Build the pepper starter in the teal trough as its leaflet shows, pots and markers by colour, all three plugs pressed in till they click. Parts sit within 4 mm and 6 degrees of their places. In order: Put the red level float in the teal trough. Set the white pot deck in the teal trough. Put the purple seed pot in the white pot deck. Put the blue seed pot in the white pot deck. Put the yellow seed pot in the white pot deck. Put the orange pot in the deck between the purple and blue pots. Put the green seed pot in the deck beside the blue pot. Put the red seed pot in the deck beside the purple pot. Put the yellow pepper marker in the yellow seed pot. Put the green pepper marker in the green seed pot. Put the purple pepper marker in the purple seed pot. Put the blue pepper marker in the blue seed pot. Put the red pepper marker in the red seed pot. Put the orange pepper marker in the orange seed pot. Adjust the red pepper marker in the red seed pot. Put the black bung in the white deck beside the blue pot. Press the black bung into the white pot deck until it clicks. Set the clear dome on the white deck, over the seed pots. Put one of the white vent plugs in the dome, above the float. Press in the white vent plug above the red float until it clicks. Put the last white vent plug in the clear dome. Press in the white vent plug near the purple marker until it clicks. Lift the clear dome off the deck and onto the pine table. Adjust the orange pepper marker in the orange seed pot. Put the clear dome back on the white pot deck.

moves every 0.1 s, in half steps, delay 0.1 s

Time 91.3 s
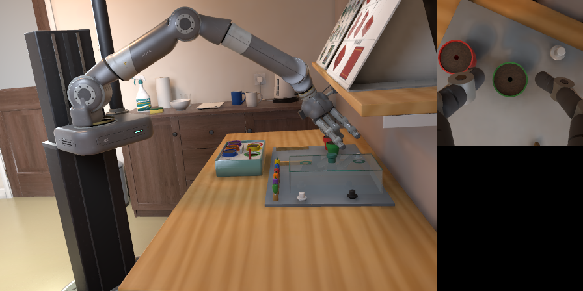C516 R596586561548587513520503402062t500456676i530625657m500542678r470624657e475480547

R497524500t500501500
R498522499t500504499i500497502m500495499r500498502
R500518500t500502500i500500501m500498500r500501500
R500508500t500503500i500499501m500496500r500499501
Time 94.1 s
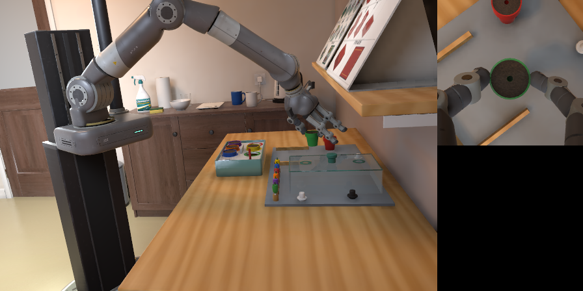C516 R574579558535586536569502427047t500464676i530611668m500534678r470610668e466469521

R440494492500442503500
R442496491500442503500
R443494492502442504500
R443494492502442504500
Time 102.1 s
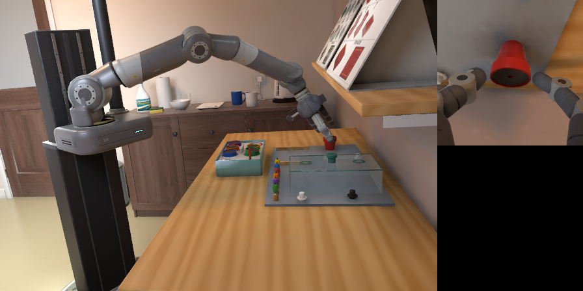C516 R598592582548587487522503598056t500459676i530624658m500538678r470624658e481496553

Ri500504496
Rt500504501i500503497m500496501
Rt500505500m500496501
Rt500506499m500496500
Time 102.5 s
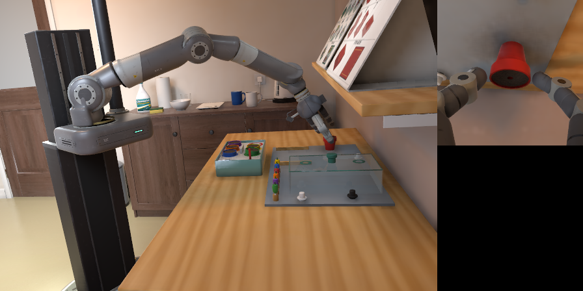C516 R598592582548587487522503598055t500459676i530622659m500538678r470622659e481496553

Rt500502500m500499500
Rt500504499i500501499m500494499r500501499
Ri500498501r500498502
Rt500504499i500497503r500496503
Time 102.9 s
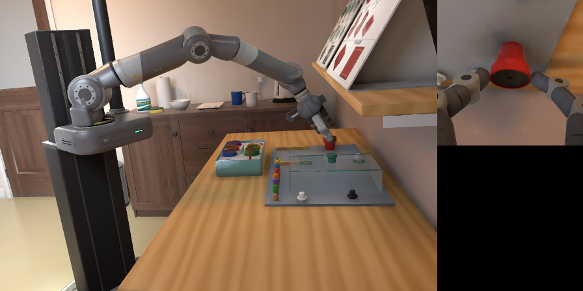C516 R598592582548587487522503598049t500463676i530621660m500535678r470622660e481496553

Ri500497502r500496503
Ri500499501m500494498r500497502
hold
Ri500496503m500494499r500502498
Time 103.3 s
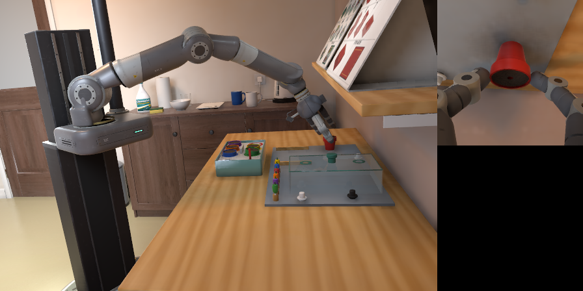C516 R598592582548587487522503598047t500464676i530616664m500534678r470613666e481496553

R498492499i500499501m500495499e500498493
R497480500
R484466501500502500500
R464456500500508500500
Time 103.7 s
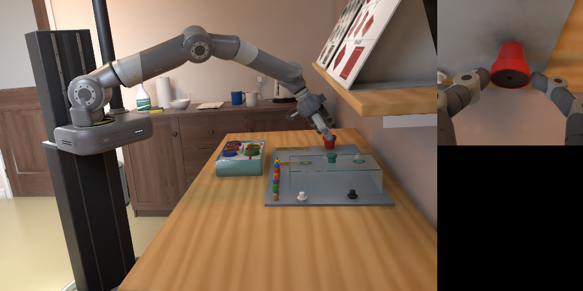C516 R598590582548587487522503598047t500463676i530615665m500534678r470610669e481495552

R440456502500516500500
R418464505500522500500r500506495
R401474507499526502500
R397482507499530502500
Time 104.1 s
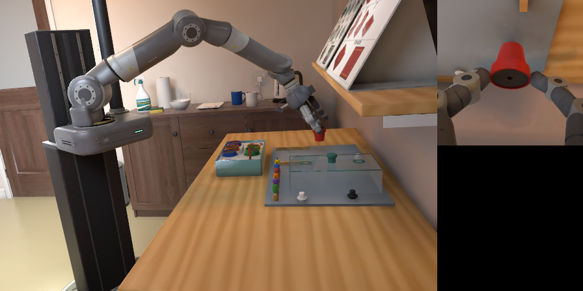C516 R586581583547586482532502595047t500463676i530616665m500534678r470610669e474479553

R398488505499532502500
R397490507499534502500e460452520
R396488508499534502500
R396488508500534503500
